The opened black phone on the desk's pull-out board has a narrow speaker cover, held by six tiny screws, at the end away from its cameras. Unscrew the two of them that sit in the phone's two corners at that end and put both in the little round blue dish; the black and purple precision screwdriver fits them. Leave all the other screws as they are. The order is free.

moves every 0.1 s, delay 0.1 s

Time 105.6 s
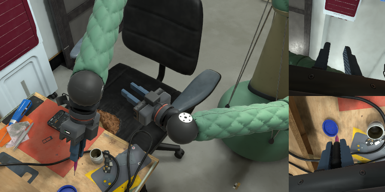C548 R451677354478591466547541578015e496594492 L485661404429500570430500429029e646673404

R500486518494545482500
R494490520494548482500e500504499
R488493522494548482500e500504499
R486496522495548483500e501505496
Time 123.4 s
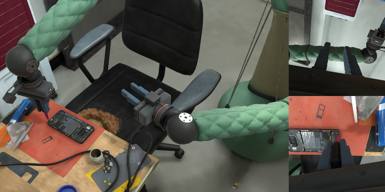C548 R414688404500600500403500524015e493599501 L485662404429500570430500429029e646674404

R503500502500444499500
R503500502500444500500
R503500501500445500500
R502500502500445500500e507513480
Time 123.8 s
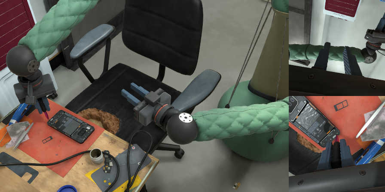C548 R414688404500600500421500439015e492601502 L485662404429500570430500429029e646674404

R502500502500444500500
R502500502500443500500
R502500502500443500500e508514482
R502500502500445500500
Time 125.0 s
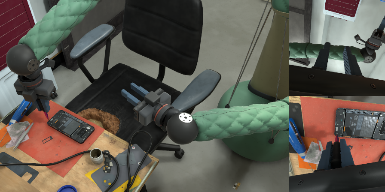C548 R414687405500600500599500486015e492602503 L485662404429500570430500429029e646674404

R502500501500445500500e509510480
R502500501500443500500
R502500501500444500500
R502500501500445500500
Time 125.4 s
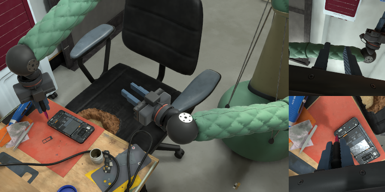C548 R414687405500600500578500562015e492603503 L485662404429500570430500429029e646673404

R502500501500445500500e508511478
R502500501500444500500
R502500500500445500500
R502500501500445500500e509511480
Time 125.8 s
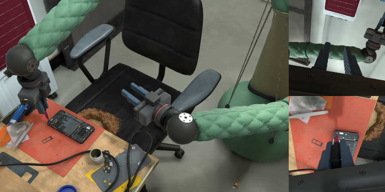C548 R414687405500600500508500600015e493604502 L485662404429500570430500429029e646674404

R502499501500449500500
R502496501500467500500
R502493501500490500500
R502492501500520500500
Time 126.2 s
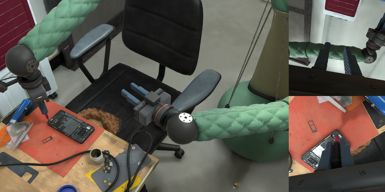C548 R414687405500600500445500583015e493604502 L485662404429500570430500429029e646674404

R502493502500543500500
R502496502500553500500e508506479
R502497502500554500500e508505479
R502496501500556501500
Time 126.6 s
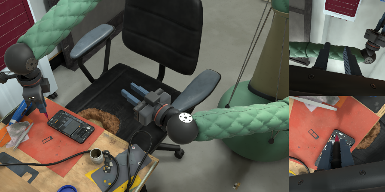C548 R414686405501600500491500600015e492604503 L485662404429500570430500429029e646674404

R502498502501555500500
R502498502500555500500e507509478
R503498501500554500500
R502496502500555501500
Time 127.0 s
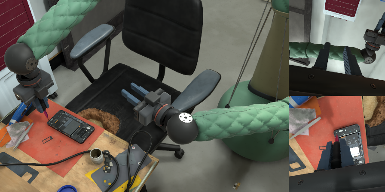C548 R414686405501600500566500575015e492603503 L485662404429500570430500429029e646674404

R503497501500555500500e508508480
R503497501500556500500
R503496500500555500500
R503497501500556500500e507509480
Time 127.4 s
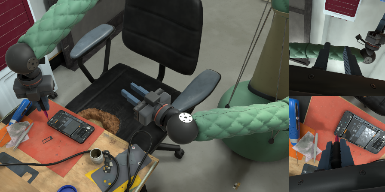C548 R414686405500600500600500493015e492602504 L485662404429500570430500429029e646674404

R502498501500555500500
R502497501500555500500
R503497501500556500500e507508478
R502497501500555500500
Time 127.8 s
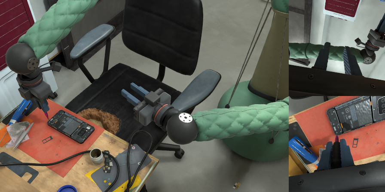C548 R414686405500600500571500430015e492602504 L485662404429500570430500429029e646674404

R502496499500555500500
R502498500500555500500e509509478
R502498500500556500500
R502497500500554500500
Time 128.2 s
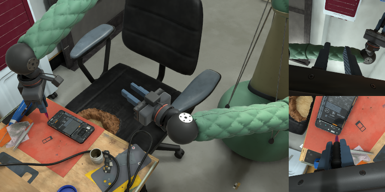C548 R414686405500600500497500400015e492600503 L485662404429500570430500429029e646674404

R502497501500556500500e508510479
R502497501500555500500
R502496500500555500500
R502497500501554500500e510510476
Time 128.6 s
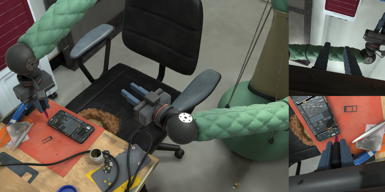C548 R414686405501600500425500433015e492600502 L485662404429500570430500429029e646674404

R501498500501555501500
R501497500500555501500
R501497502500552500500e509510480
R501497502500533500500
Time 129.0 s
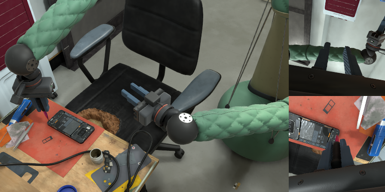C548 R414686404500600500400500508015e492599501 L485662404429500570430500429029e646674404

hold
hold
hold
hold
hold
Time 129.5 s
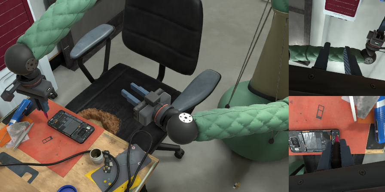C548 R414686404500600500407500536015e493598501 L485662404429500570430500429029e646674404

R502497502
hold
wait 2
R502499501
R502501501
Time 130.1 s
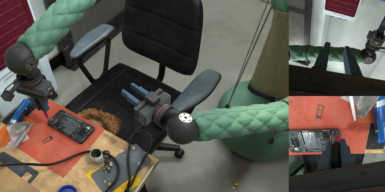C548 R414686405500600500407500536015e493599501 L485662404429500570430500429029e646674404

R502502501
R502502501500497500500
R503500501500478500500
R503500501500457501500
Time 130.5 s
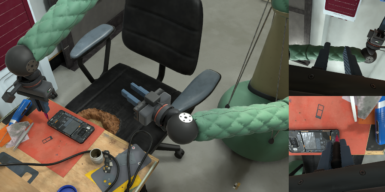C548 R414687405500600500405500531015e493599501 L485662404429500570430500429029e646674404

R503500501500447500500e508514481
R503500501500444499500
R503500501500444500500
R503500502500443500500e507513482
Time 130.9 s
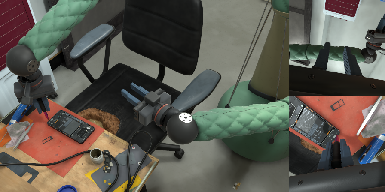C548 R414687404500600500414500448015e493601502 L485662404429500570430500429029e646674404

R503500502500443499500
R503500502500444500500
R503500502500445500500e507513481
R502500503500443500500
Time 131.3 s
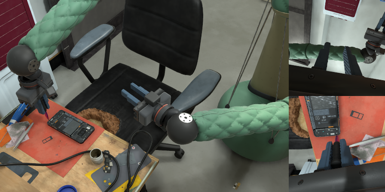C548 R414687405500600500469499405015e492601502 L485662404429500570430500429029e646674404

R502500502501443500500
R502500502501444500500e509513480
R502500502500444500500
R502500503500445500500
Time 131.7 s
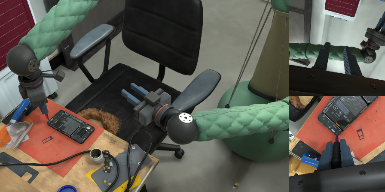C548 R414687405500600500549500413015e492602503 L485662404429500570430500429029e646674404

R502500503501445500500e508514480
R501500502501445500500
R501500502501445500500
R501500502500445500500e508512479
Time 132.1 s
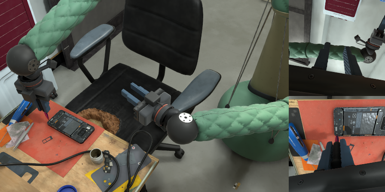C548 R414687405500600500599500485015e492603503 L485662404429500570430500429029e646674404

R501500502500444500500
R501500502500445501500
R501500501500443501500e508512479
R501500502500444500500
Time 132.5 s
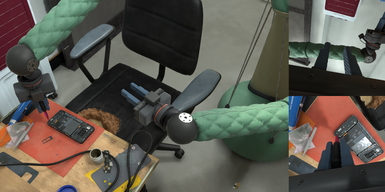C548 R414687405500600500584500553015e492604503 L485662404429500570430500429029e646674404

R501500501500444501500
R501500501500445501500e508511479
R501500501500445500500
R502500501500444500500
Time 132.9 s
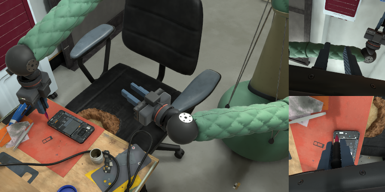C548 R414687405500600500519500598015e493604502 L485662404429500570430500429029e646674404

R502500501500444501500e507511479
R502500501500449501500
R502496501500468500500
R502493501500491500500
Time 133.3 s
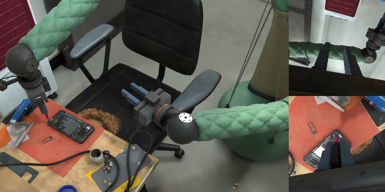C548 R414687405500600500447500585015e493604502 L485662404429500570430500429029e646674404

R502493501500520500500
R502494502500543500500e508506481
R502496502500552500500e508506479
R502496502500555501500e507507481
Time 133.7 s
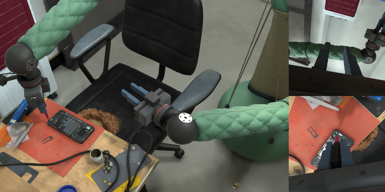C548 R413686405500600500490500600015e492603503 L485662404429500570430500429029e646674404

R502497502500556500500e507509479
R502497502500555500500
R502497501500555500500
R503498501501555500500e509509478
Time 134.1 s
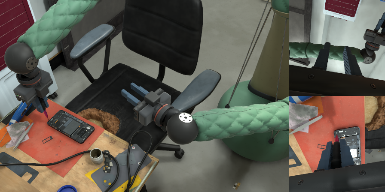C548 R414686405500600500558500582015e492603503 L485662404429500570430500429029e646674404

R503498502501556500500
R503497501500556500500
R502496501500555500500e509509481
R502497501500556500500e508507478
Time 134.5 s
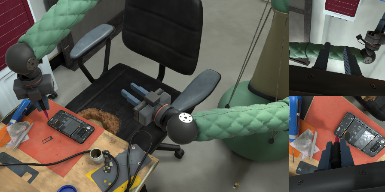C548 R414686405500600500599500514015e492603504 L485662404429500570430500429029e646674404

R503497500500556500500
R503497501500555500500
R503497501500555500500e507508480
R502497501500556500500
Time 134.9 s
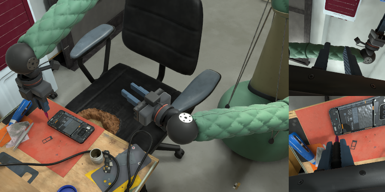C548 R414686405501600500572499430015e492601504 L485662404429500570430500429029e646674404

R502496500501556500500
R502498501501556500500e509510476
R502498500500556501500
R502497500500556501500
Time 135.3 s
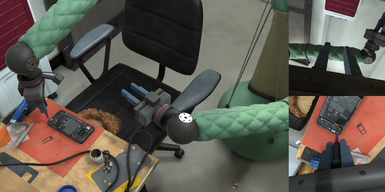C548 R414686405500600500509500400015e492601503 L485662404429500570430500429029e646674404

R502497500500556500500e509509477
R502498500500555500500
R502496500500555501500
R502497501500555500500e508509478
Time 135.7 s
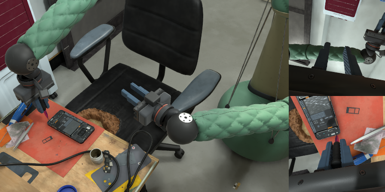C548 R414686405500600500426500433015e492600502 L485662404429500570430500429029e646674404

R501497501500555500500
R501496500500555501500
R502497500500556501500e508509479
R501498501500552500500
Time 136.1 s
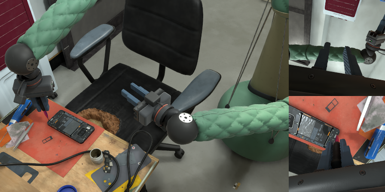C548 R414686405500600500400500497015e492599502 L485662404429500570430500429029e646674404

R502497501500533500500
R502498502500513500500
hold
hold
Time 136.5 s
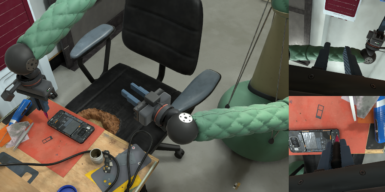C548 R414686405500600500407500536015e492599501 L485662404429500570430500429029e646674404

R503499501
R503501501
R502502501
R502501501500496500500
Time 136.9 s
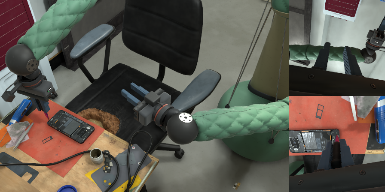C548 R414687405501600500407501536015e493599501 L485662404429500570430500429029e646674404

R502500501500478501500
R503500501500457501500e508514481
R503500501500446500500 Le493494502
R503500501500445499500e508515478
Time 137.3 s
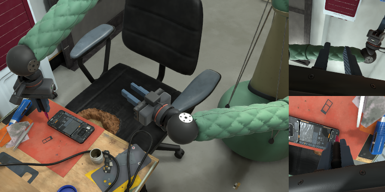C548 R414687405500600500401500486015e493600502 L485661404429500570430500429029e646673404

R503500501500444500500
R503500501500444500500
R502500502500444500500e507514480
R502500502500444500500
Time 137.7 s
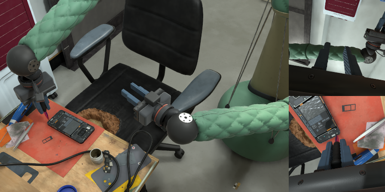C548 R414687405500600500435500424015e492601502 L485662404429500570430500429029e646674404

R503500502500445500500
R503500502500445500500e507513482
R502500502500444499500
R502500502501445499500
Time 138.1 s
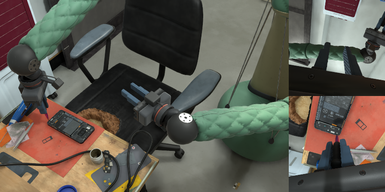C548 R414687405500600500520500402015e492602503 L485662404429500570430500429029e646673404

R502500502500444500500e507514480
R502500502500443500500
R502500502500445500500e508511481
R502500502500445500500
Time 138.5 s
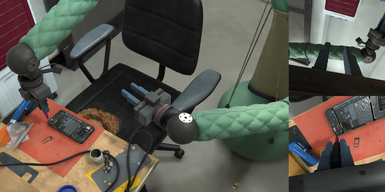C548 R414687405500600500580500440015e492602503 L485662404429500570430500429029e646673404

R501500502500445500500
R501500502501446500500e509513478
R501500501501444500500
R502500501500444500500
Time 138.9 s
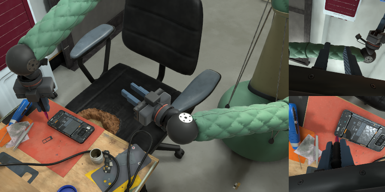C548 R414687405500600500596500526015e492603502 L485662404429500570430500429029e646674404

R502500501500445500500e509512481
R501500502500444500500
R502500501500444500500
R502500501500445500500e509511479
